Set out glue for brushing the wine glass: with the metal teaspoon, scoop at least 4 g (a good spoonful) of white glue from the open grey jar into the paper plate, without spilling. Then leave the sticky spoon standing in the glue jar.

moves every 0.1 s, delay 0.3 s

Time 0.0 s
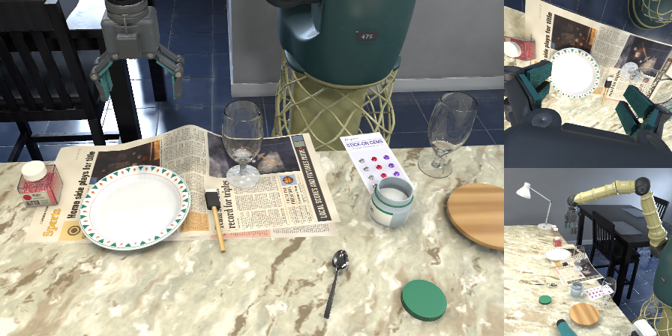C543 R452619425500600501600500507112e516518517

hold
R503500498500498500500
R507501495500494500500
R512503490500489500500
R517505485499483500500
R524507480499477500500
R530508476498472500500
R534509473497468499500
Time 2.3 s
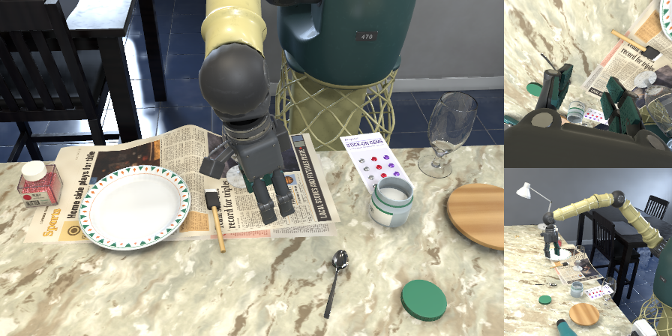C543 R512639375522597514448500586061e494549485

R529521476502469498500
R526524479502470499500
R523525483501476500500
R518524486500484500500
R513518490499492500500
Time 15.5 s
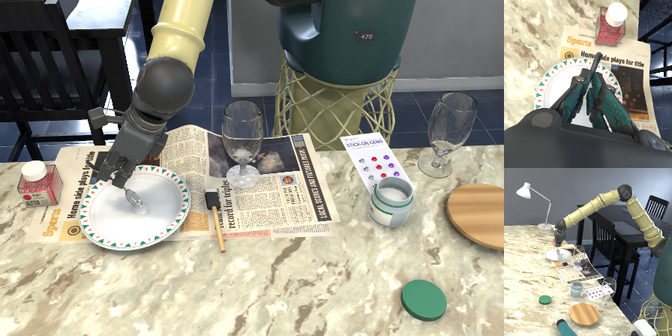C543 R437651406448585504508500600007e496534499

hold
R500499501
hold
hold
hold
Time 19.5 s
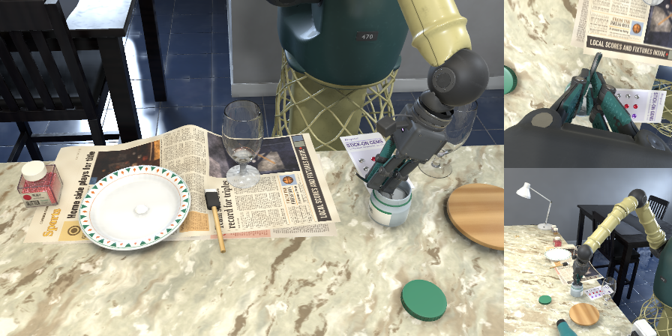C543 R559653406478598500501500600007e527531499

R489496500500500468500e413521501
R493495500499500477500
R496492500500500491500
R501490500500500501500
hold
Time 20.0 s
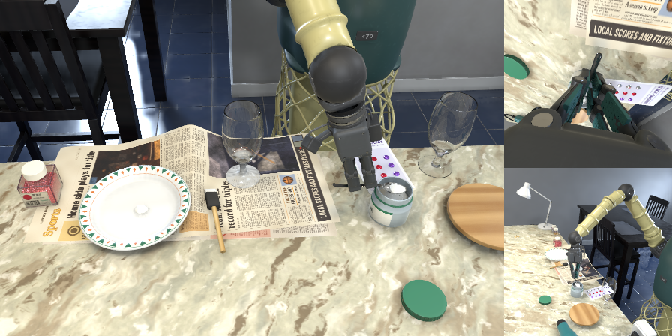C543 R550652406543590499501500600007e485536501

hold
R498500500
hold
hold
R502499501
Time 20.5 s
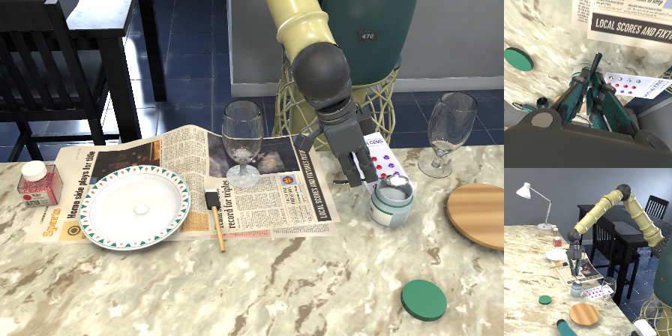C543 R550650406542591499501500600007e486535502

hold
hold
hold
hold
hold
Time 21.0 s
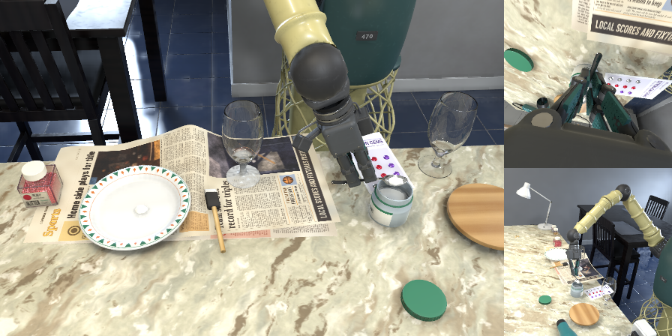C543 R549650406542591500501500600007e486535502

hold
hold
hold
hold
hold
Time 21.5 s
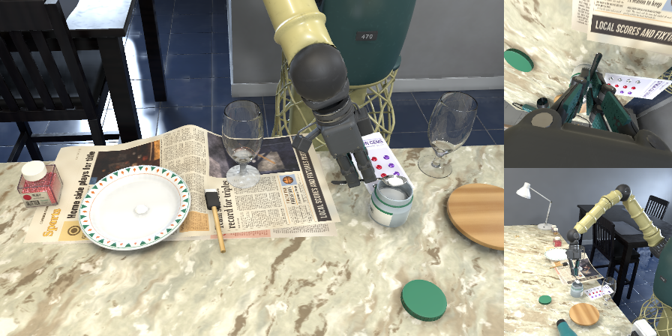C543 R550650406542591499501500600007e486535502

hold
hold
hold
hold
hold
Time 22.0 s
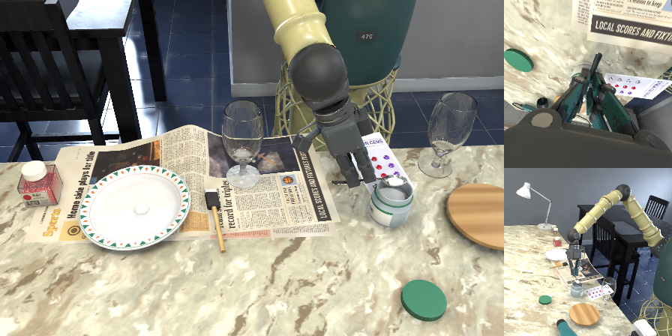C543 R550650406542591499501500600007e486535502

hold
hold
hold
hold
hold
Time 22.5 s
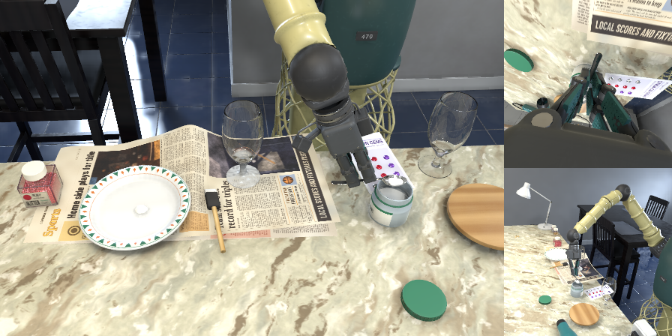C543 R550650406542591499501500600007e486535502

hold
hold
hold
hold
hold
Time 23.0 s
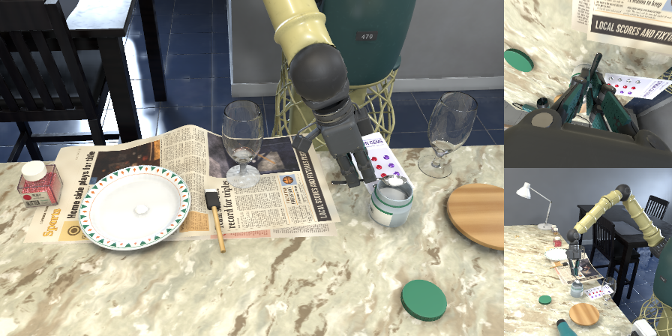C543 R550650406542591499501500600007e486535502

hold
hold
hold
hold
hold
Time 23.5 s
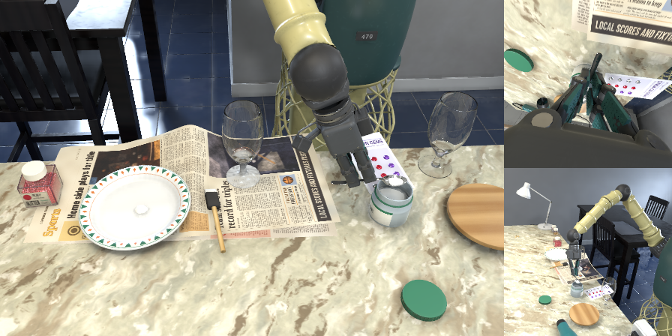C543 R550650406542591499501500600007e486535502

hold
hold
hold
hold
hold
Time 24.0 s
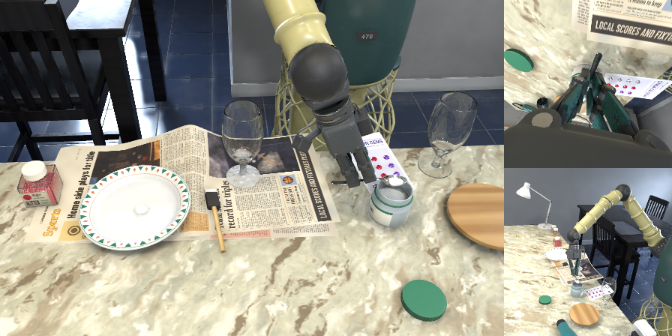C543 R550650406542591499501500600007e486535502

hold
hold
hold
hold
hold
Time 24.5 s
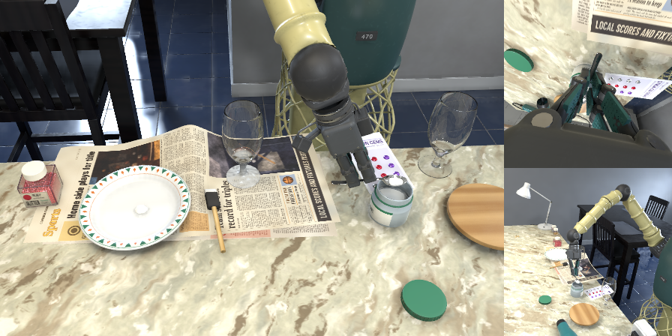C543 R550650406542591499501500600007e486535502

hold
hold
hold
hold
hold
